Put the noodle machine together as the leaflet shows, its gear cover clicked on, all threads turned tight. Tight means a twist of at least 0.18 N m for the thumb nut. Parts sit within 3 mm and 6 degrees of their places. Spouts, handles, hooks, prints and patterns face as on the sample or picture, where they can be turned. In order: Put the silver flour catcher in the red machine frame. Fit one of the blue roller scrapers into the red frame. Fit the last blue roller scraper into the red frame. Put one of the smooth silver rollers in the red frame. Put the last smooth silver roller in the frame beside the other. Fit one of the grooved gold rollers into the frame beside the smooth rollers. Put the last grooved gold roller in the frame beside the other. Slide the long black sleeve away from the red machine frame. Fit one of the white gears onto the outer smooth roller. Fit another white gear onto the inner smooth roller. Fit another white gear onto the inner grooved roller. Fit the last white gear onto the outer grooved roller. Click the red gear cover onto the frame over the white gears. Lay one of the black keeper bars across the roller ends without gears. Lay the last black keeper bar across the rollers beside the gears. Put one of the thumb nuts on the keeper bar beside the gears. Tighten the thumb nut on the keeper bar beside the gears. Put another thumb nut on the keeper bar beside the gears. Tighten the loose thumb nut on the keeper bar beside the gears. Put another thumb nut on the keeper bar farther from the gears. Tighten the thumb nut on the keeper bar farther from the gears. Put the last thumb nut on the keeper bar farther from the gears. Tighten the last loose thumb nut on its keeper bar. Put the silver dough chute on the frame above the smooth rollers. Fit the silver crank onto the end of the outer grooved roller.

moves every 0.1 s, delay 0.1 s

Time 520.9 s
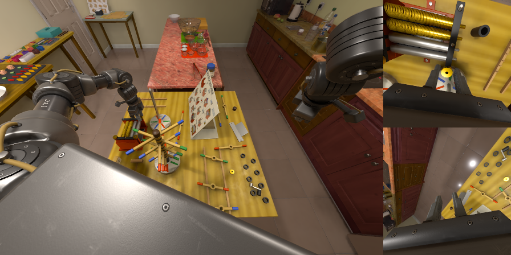C554 R603585327543586527440550437026e612493274 L419661389500600500493500600033e395566340 E522554

L500499500500441500500
L500500500500440500500
L500500499500440500500
L500500500500440500500
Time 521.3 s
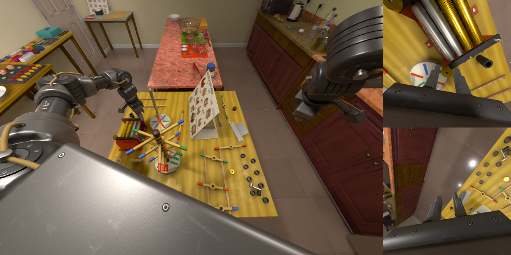C554 R603585327543586527440550437026e612493274 L419661389500600500418500557033e395569340 E522554

L500500500500441500500e501504500
L501500500500441500500
L501500500500441500500
L500500499500444500500
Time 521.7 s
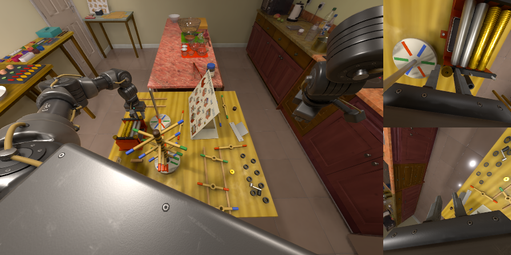C554 R603585327542586527440550437026e612493274 L420661389500600500402500482033e395571339 E522554

L499500499500462500500
hold
hold
hold
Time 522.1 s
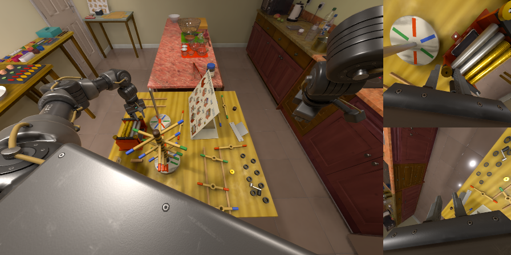C554 R603585327543586527440550437026e612493274 L419661389500600500413499451033e395572339 E522554

hold
L501500500500522500485
L501500500500544500500
L500500500500558500500
L500499500500558500500
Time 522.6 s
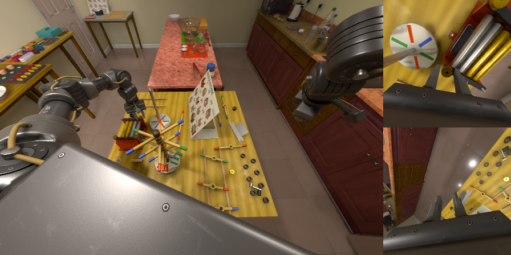C554 R603585327543586527440550437026e612493274 L420661389500600500403500475028e395572339 E522554

L500499500500558500500e500490503
L500499500500559500500
L500499500500560500492
L500499500500559500500
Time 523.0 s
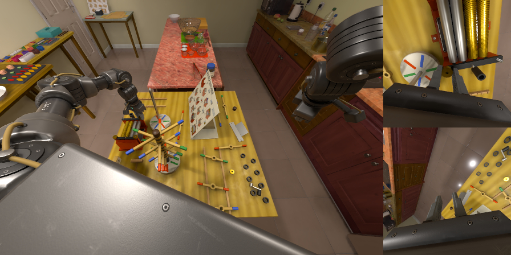C554 R603585327543586527440550437026e612493274 L419661389500600500419500559024e395568340 E522554

L500499500500558500500
L500500500500558500500
L500500500500559500500
L500500500500559500500e502490504
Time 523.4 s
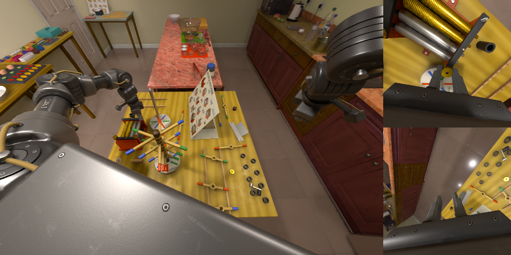C554 R603585327543586527440550437026e612493274 L419661389500600500484500599024e395566340 E522554

L500500500500559500500
L500500499500559500500
L500500499500559500500
L500500499500559500500
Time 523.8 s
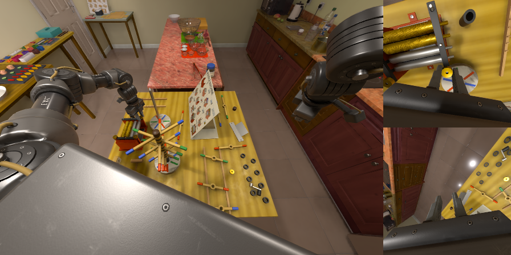C554 R603585327543586527440550437026e612493274 L419661389500600500559500581024e395563341 E522554

L500500499500559500500
L500500499500559500500
L500500499500559500500
L500500499500559500500
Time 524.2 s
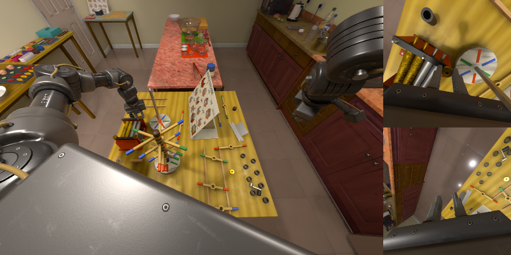C554 R603585327543586527440550437026e612493274 L419661390500600500597500526024e396561342 E522554

L500500499500559500500e504489504
L500500499500559500500
L500500499500559500500
L500500499500556500500
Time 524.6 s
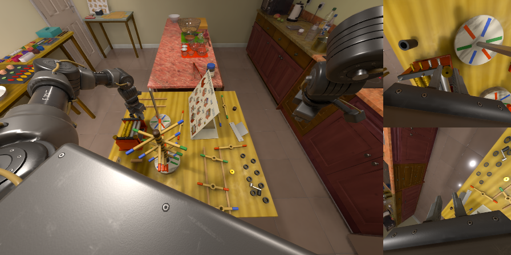C554 R603585327543586527440550437026e612493274 L419661390500600500581500442024e398556344 E522554

L500500499500537500500
L499500499500516500500
hold
hold
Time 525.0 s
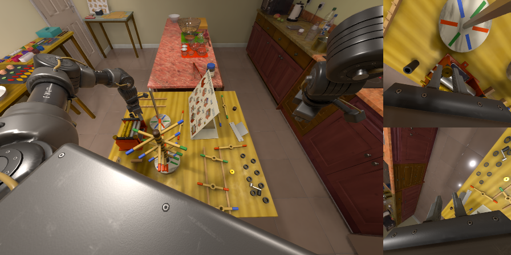C554 R603585327542586527440550437026e612493274 L420661389500600500549500413024e398555344 E522554

L499500499500478500510
L499500499500456500508
L500500500500442500500
L500499500500441500500
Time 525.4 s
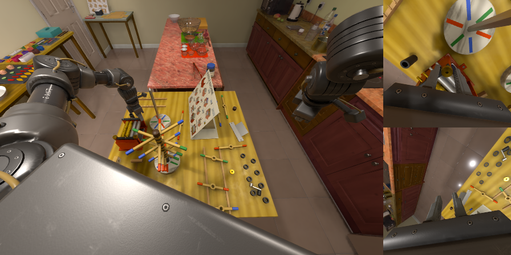C554 R603585327542586527440550437026e612493274 L419661389500600500577499436032e397557343 E522554

L501499500500441500500
L500500500500440501500e499506499
L500500500500441500500
L500500501500441500500
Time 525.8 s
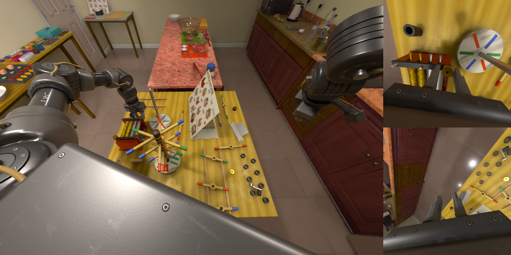C554 R603585327543586527440550437026e612493274 L419661389500600500600500509032e396560342 E522554

L500500500500441500500
L501500500500441500500
L500500499500441500500
L500499500500441500500
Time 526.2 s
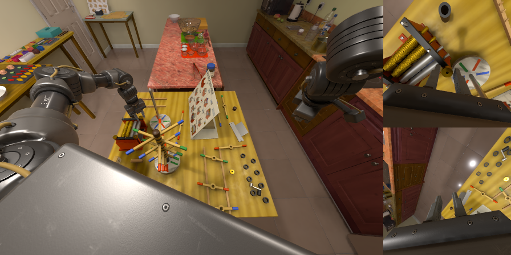C554 R603585327543586527440550437026e612493274 L420661389500600500564500577032e395564341 E522554

L500499500500441500500
L500500500500440500500e500505499
L500500500500440500500
L500500500499441500500
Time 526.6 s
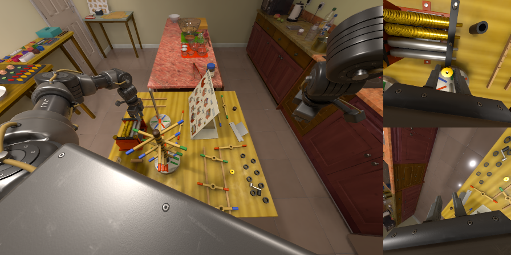C554 R603585327543586527440550437026e612493274 L419661389500600501490499600032e395566340 E522554

L500500500500441500500
L501500500500441500500
L500500499500441500500
L500500499500441500500
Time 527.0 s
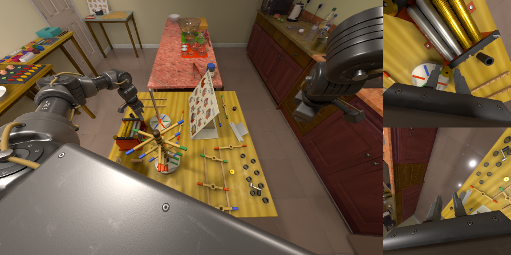C554 R603585327543586527440550437026e612493274 L419661389500600500423500564032e395569339 E522554

L500500499500441500500e500504499
L501499500500441500500
L500499500500441500500
L500500500500444500500
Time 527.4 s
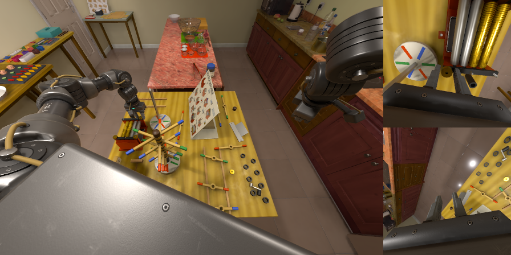C554 R603585327543586527440550437026e612493274 L420661389500600500400500490032e395572339 E522554

L500500500500463500500
L500500500500484500500
hold
L500500500
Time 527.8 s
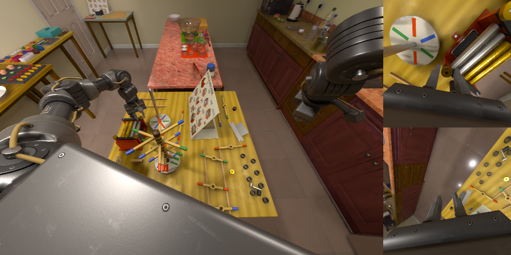C554 R603585327543586527440550437026e612493274 L419661389500600500414499450032e395573339 E522554

hold
L500500499500512500486
L500500500500533500500
L500500500500551500500
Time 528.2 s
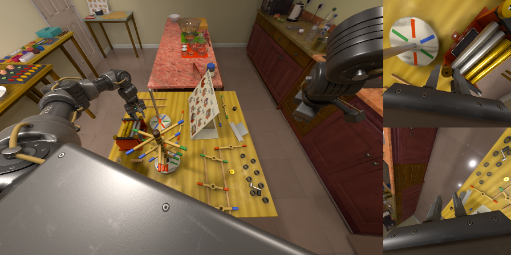C554 R603585327543586527440550437026e612493274 L419661389500600500406500465032e395572339 E522554

L500499500500559500500
L500500499500560500500e499490503
L500500499500560500500
L500500499500561500492
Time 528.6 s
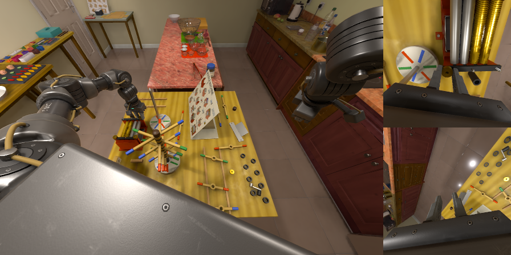C554 R603585327542586527440550437026e612493274 L419661389500600500409500542024e395569339 E522554

L500500499500561500500
L500500499500561500500
L500500500500560500500
L500500500500560500500
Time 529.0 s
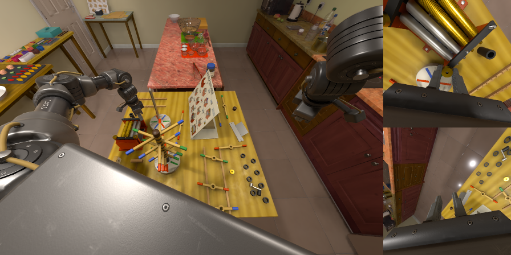C554 R603585327543586527440550437026e612493274 L419661389500600500467500594024e395567340 E522554

L500500500500561500500
L500500499500561500500e502490504
L500500499500560500500
L500500499500560501500
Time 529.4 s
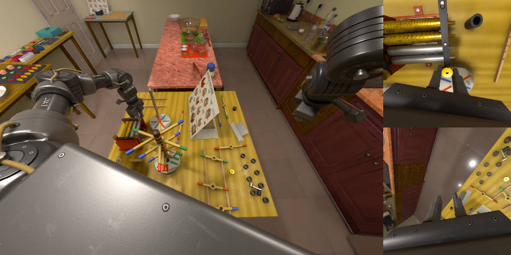C554 R603585327543586527440550437026e612493274 L419661389501600500546500589024e395564341 E522554

L500500499500560501500
L500500499500560500500
L500500499500560500500
L500500499500560500500
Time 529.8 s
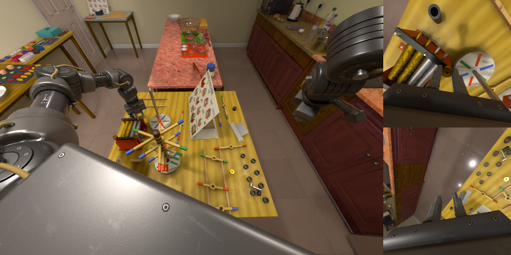C554 R603585327543586527440550437026e612493274 L419661389500600500596500529024e396561342 E522554

L500500499500560500500e503489503
L500500499500560500500
L500500499500561500500
L500500499500560500500
